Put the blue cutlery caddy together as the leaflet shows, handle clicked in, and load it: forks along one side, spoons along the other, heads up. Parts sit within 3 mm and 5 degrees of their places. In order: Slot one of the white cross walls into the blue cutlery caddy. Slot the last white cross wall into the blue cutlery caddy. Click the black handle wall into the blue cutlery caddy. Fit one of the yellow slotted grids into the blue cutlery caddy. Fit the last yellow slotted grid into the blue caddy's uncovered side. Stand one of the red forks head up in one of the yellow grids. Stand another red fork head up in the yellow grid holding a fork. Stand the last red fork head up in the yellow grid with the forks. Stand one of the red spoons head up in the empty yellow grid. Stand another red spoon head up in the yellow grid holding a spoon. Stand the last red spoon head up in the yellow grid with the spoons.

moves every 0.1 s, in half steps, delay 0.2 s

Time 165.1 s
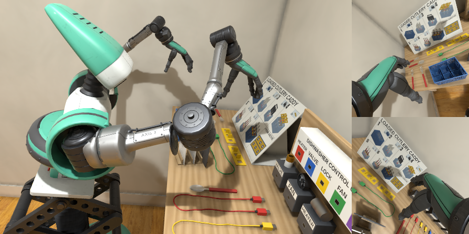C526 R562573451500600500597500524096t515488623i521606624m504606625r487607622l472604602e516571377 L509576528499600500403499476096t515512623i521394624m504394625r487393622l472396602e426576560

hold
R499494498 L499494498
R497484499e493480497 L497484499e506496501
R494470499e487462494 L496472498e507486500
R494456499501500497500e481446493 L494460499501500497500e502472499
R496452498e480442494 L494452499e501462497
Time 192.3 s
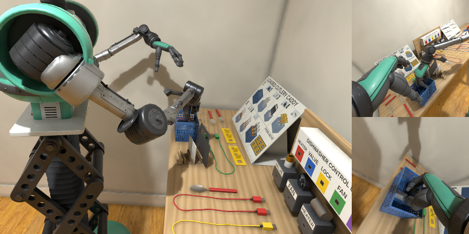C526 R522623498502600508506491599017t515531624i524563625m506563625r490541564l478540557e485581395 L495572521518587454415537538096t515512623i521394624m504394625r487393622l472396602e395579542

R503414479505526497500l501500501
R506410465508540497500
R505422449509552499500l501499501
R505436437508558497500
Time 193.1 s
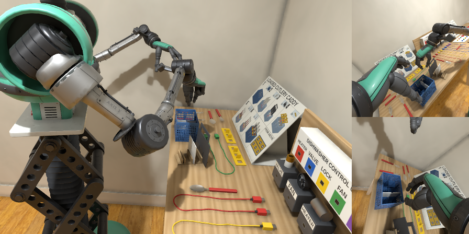C526 R523596484511599513551483585017t515531624i524563625m506563625r490541566l479539560e485583381 L495572521518587454415537538096t515512623i521394624m504394625r487393622l472396602e395579541

R497546418497554507500
R495556422495554508500
R494562428494552509500
R493560435492550510500
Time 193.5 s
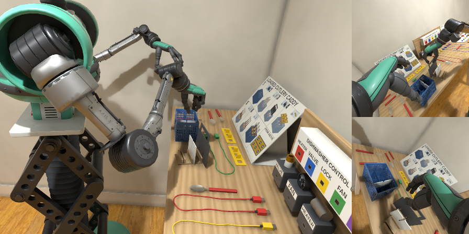C526 R524600467513599510580483558017t515531624i524563625m506563625r490541566l479539560e479589371 L495572521518587454415537538096t515512623i521394624m504394625r487393622l472396602e395579542

R492550448492540510500
R494536466494528509500
R497522481496516505500
hold
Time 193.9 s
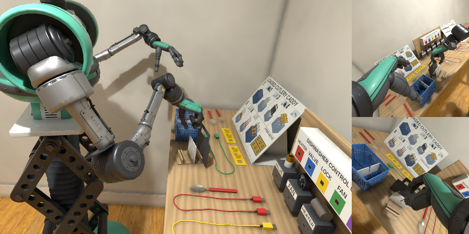C526 R522611454509600504595490528017t515531624i524563625m506563625r490541567l479539560e471593367 L495572521518587454415537538096t515512623i521394624m504394625r487393622l472396602e395579542

R499502498498502501500
hold
hold
R505508504
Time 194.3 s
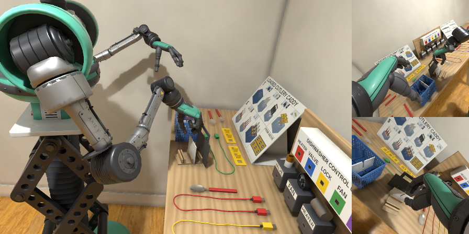C526 R522614451507600502597493521017t515531624i524563625m506563625r490541567l479539560e470594367 L495572521518587454415537538096t515512623i521394624m504394625r487393622l472396602e395579542

R512518504
R517528504
R516534502
R508534502
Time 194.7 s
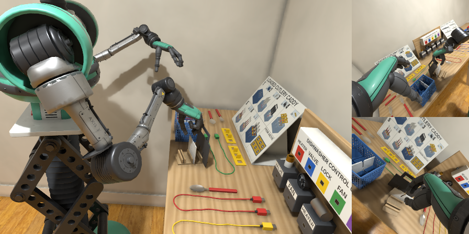C526 R523616452507600501598493521017t515531624i524563625m506563625r490541567l479539560e470594368 L495572521518587454415537538096t515512623i521394624m504394625r487393622l472396602e395579542

R503530501
R500524500
R500516500
R500508500
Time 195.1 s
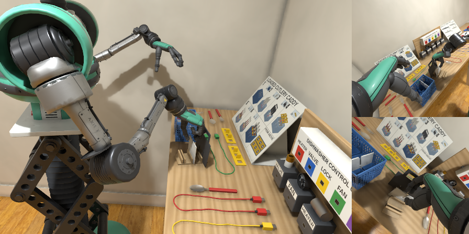C526 R525622452507600501598493521017t515531624i524563625m506563625r490541567l479539560e469595368 L495572521518587454415537538096t515512623i521394624m504394625r487393622l472396602e395579542

hold
hold
hold
Rt500504500i500496500m500495500
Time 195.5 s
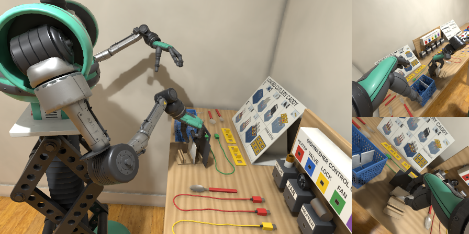C526 R525625452507600501597493521017t515531624i524563625m506563625r490541567l479539560e468595368 L495572521518587454415537538096t515512623i521394624m504394625r487393622l472396602e395579542

hold
Ri500495500m500495500
Rt500503500i500495500m500495500
Rt500503500i500495500m500495500
Rt500503500i500495500m500495500
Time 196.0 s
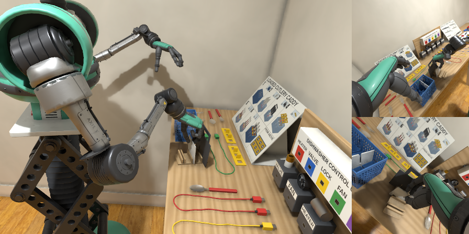C526 R525625452507600501597493521008t515535624i524558625m506558625r490541567l479539560e468595368 L495572521518587454415537538096t515512623i521394624m504394625r487393622l472396602e395579542

Rt500504500i500495500m500495500
Ri500496500m500499500
R499498498t499500500i499499500m500498499
R497492499t500508497i498496498m499495497r500500498l500500499e507496500
